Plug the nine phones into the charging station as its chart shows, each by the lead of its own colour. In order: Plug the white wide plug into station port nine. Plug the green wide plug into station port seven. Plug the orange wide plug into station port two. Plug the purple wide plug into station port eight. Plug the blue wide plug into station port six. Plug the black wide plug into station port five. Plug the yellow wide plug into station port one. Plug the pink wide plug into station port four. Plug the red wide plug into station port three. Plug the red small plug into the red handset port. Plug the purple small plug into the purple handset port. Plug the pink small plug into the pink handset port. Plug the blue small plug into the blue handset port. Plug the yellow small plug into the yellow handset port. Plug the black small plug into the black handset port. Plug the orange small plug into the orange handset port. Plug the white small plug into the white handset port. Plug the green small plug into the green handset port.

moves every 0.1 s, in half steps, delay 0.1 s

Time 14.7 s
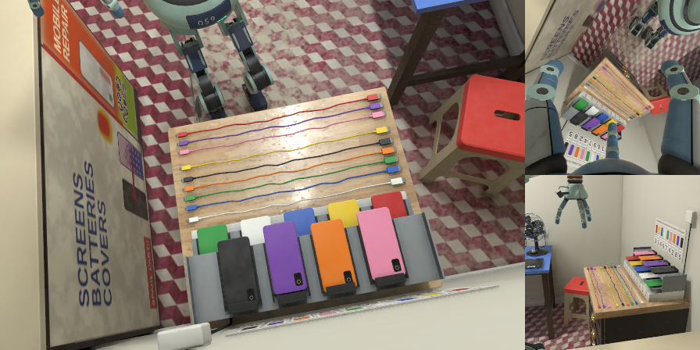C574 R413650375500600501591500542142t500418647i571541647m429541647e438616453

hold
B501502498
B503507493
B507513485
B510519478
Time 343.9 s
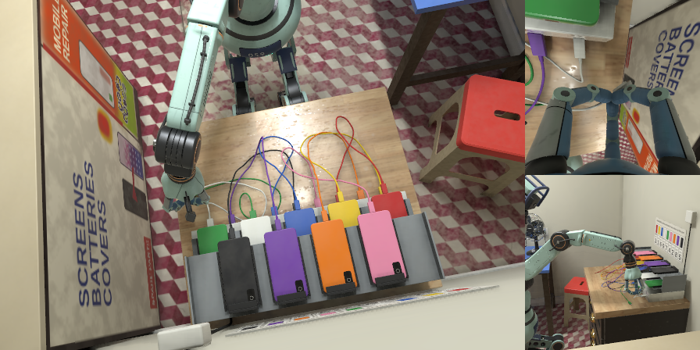C574 R438747306481596480403486522000t500490632i506503630m493504633e469681403

R541438532497466508500
R554446528497462508500
R561460524497464505500m509495493
R572474519495464504500t500506496i494497496m510494493
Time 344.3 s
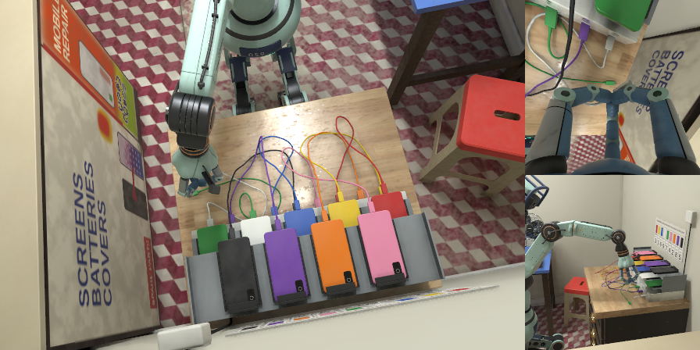C574 R449735312483594472402481496000t500491632i506503630m493504633e475672415

R578484514495464504500i493497495m510494492
R583494508495464504500
R582506502495462504500
R569518493495462504500i494498496m509495493
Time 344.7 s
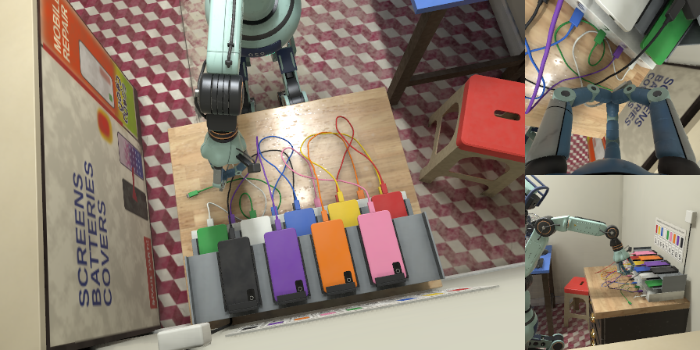C574 R468734313489593464408477469000t500491632i506503631m493504633e479667423

R552528483495464504500t500505497i495498497m508495494
R531542470493464503500
R515550462492468501500
R509540460494476501500m509495494
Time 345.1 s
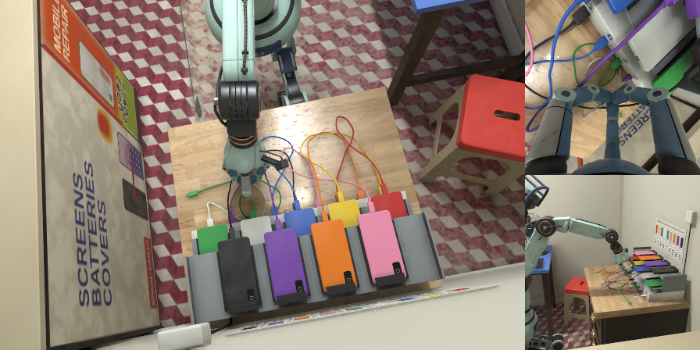C574 R476742307497591458420472447000t500491633i506503631m493504633e480669419

R509522467497486500500t500506496i494497496m510494493
R507508480t500505497i495498497m508495494
R502502494
hold
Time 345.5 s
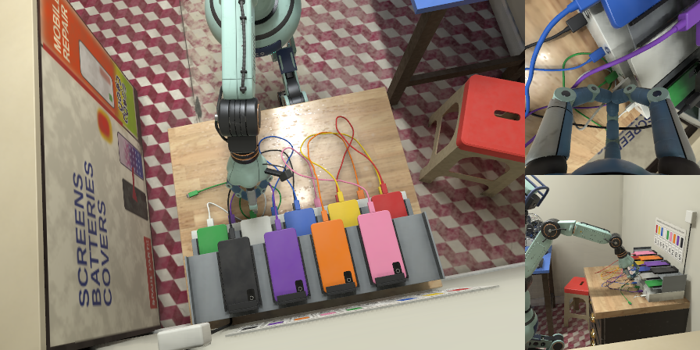C574 R477745302499590457423472442000t500491633i506503631m493504633e480672415

hold
hold
R501500498499506504500
R501498496499510509500
R502498494497510510500
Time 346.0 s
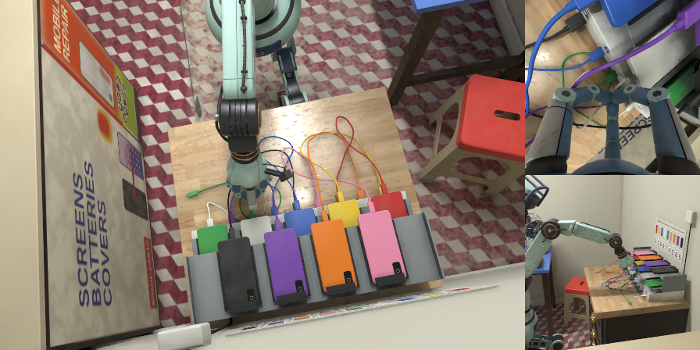C574 R477745302497590456423471444000t500491633i506503631m493504633e480672415

R502498494496510509500
R502500497497508508500
R501500498
hold
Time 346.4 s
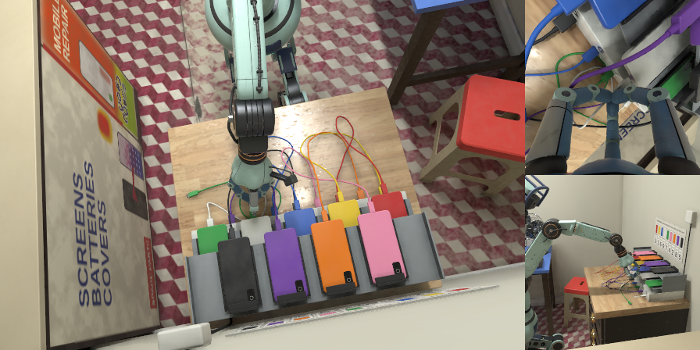C574 R477745301488588455421464450000t500491633i506503631m493504633e482672415

hold
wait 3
R500502497
R501502496
R502500494
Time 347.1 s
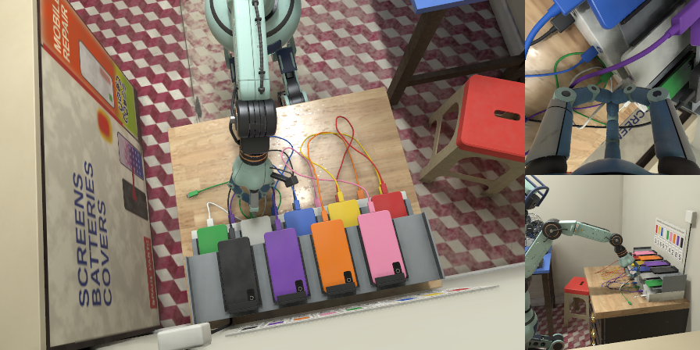C574 R477745301488588455421464450000t500491633i506503631m493504633e482672414

R502500494
R501500496
hold
hold
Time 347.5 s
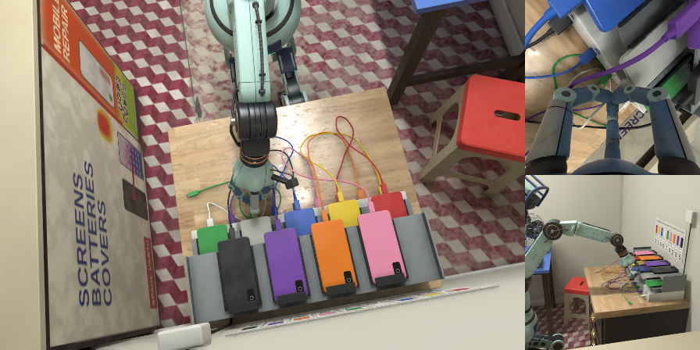C574 R477745300488588455421464450000t500491633i506503631m493504633e482673413

R500500497t500506496i494497496m510494493
Rt500507495i493497495m510494492
Ri492496495m511494492
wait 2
R499500502
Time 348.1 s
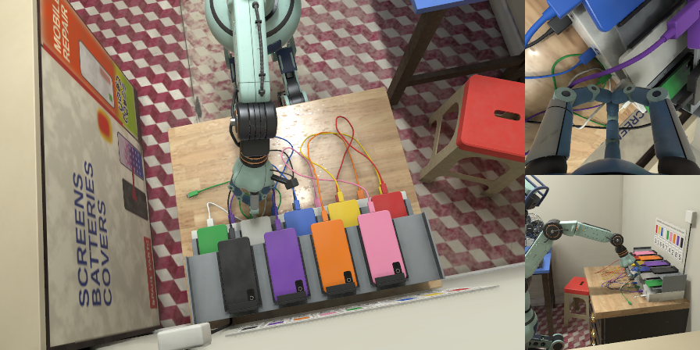C574 R477745300488588455421464450000t500491633i506503631m493504634e482673413

R499500504
R499500504t500506496i493497496m510494493
R499500502i495498497m508495494
hold
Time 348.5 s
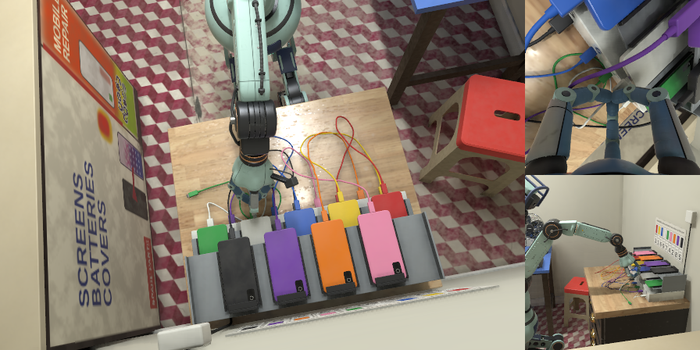C574 R477745300488588455421464450000t500491633i506502632m493504634e482673414

R500500497m509495493
R501500496
R501500496
R501500496
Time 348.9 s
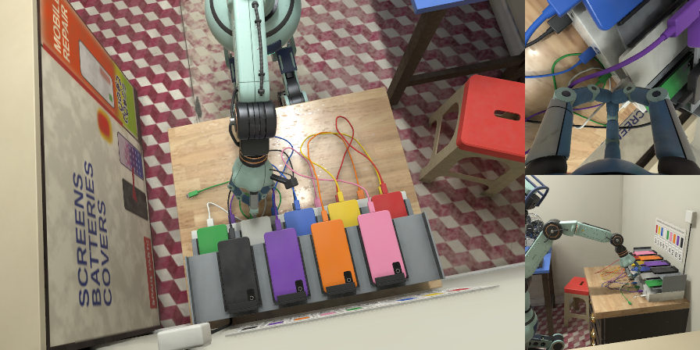C574 R477745300488588455421464450000t500491633i506503632m493504634e482673413

Ri494497496m510494493
Rt500507495i493497495m511494492
Rt500508495i492496494m511493491
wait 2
R499500502
R499500504500500497500
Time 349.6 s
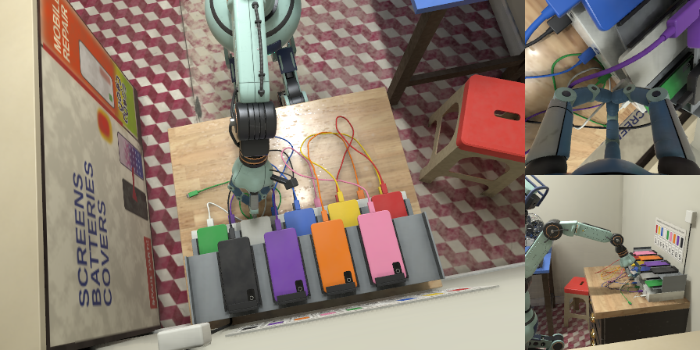C574 R477745300488588455421464450000t500491633i506503632m493504634e482673414

R498498506501500491500t500507495i493497495m510494492
R496498502503500485500t500506496i494498496m509495493
R498500499501500488500
R500500497501500496500
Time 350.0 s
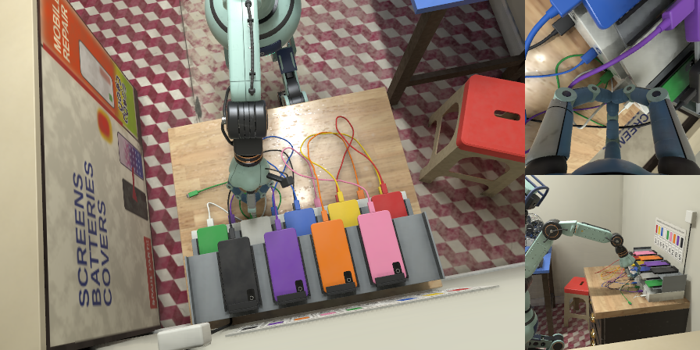C574 R477745300494590456419470450000t500491633i506503632m493504634e481673414

hold
R500500497
R501500496
R502500494
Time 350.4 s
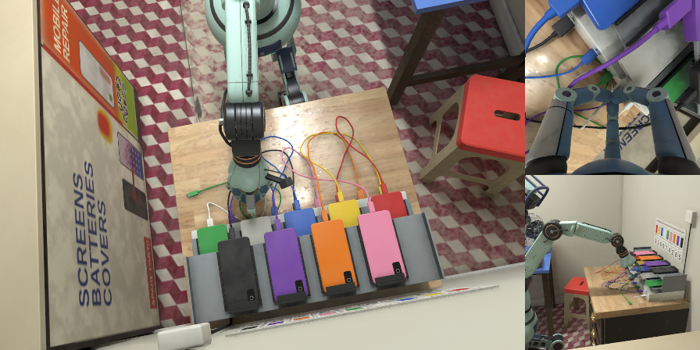C574 R477745300495590456418471450000t500491633i506503632m493504634e480673413

hold
Ri493497495m510494492
Rt500507495m511493492
Ri492496494m512493491
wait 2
R501500496
R503500492
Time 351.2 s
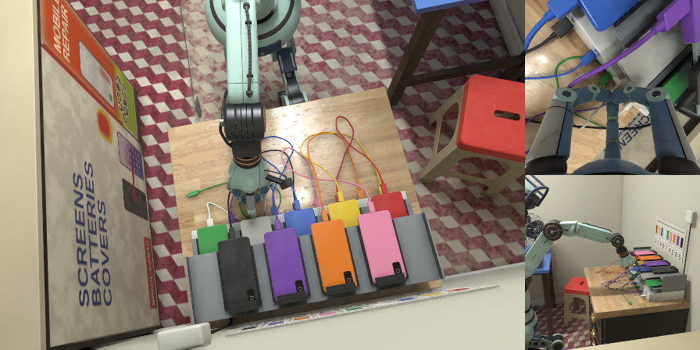C574 R477745300495590456418471450000t500491633i506503632m493504634e480673413

R503502485
R504504481
R504504481
R503504485
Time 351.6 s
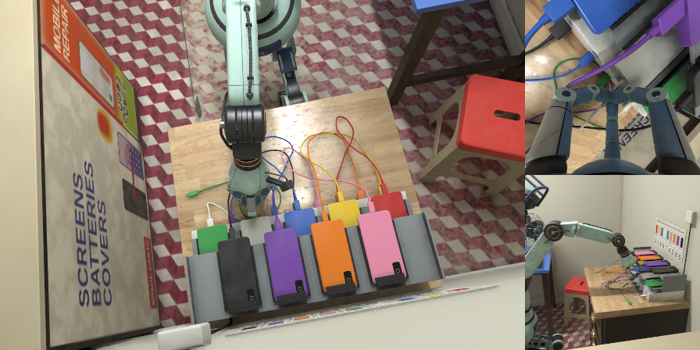C574 R477745298495590457418471450000t500490633i506502631m493503634e480675411

R502500484
R502500484
R503500490
R502502494
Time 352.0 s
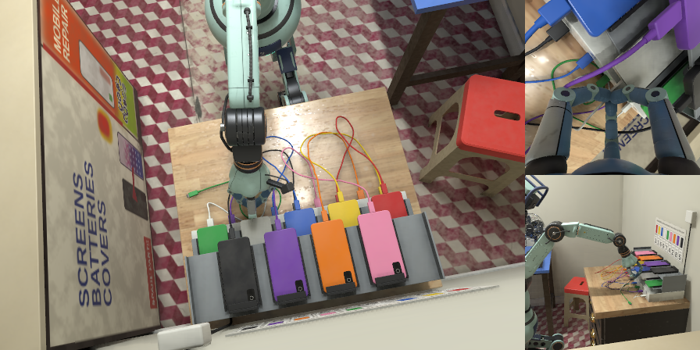C574 R477745297495590457418471450000t500490634i505502631m492502634e480675410

hold
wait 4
Rt500508494i494498495m511496492
Rt500503496i500501498m504500495
Rt500497498i506505500m497504498
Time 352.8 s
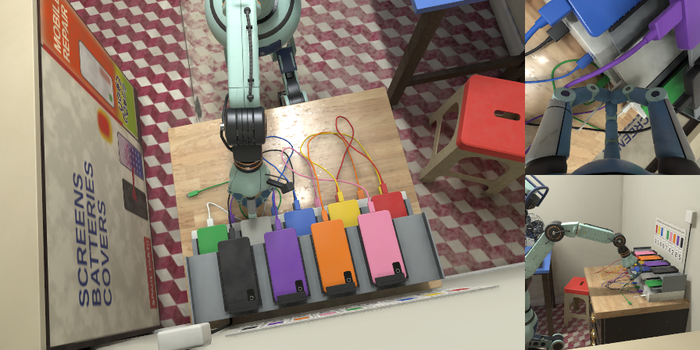C574 R477745297495590456418471450000t500490634i505502631m492503634e480675411

Rt500494500i508506502m494505500
Rt500494501m493505501
Rt500495501i505503502m496503501
R500500500t500499500
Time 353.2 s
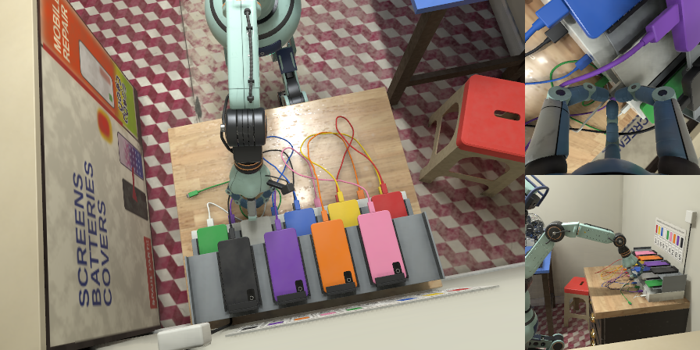C574 R477745296495590456418471450015t500484633i512507632m487507633e480675410

hold
hold
hold
R497480510500504500500
R495460524501510498500
